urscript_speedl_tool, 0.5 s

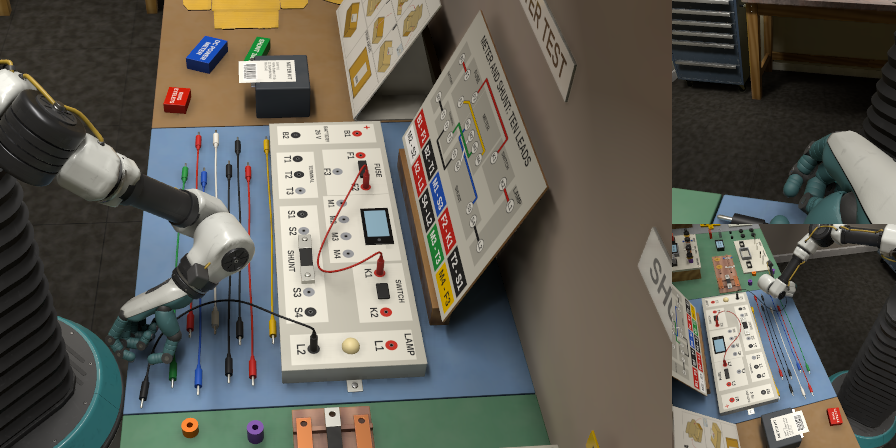R -255 1101 828, -9 83 -56, -99 -5 10, 8, tips 18 31 107, 18 64 108, 7 44 75, -10 40 66, -21 39 60. Base. Camera 1131, 2 69 72, 100 -3 0

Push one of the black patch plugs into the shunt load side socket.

speedl(in_tool([0.011, -0.007, 0.052, 0.14, -0.05, -0.06]), a=5)
rq_move(233)
set_thumb([0.000, 0.000, 0.000])
set_index([0.000, 0.000, 0.000])
set_middle([0.000, 0.000, 0.000])
set_ring([0.000, 0.000, 0.000])
set_little([0.000, 0.000, 0.000])
set_base([0.000, 0.000, 0.000])
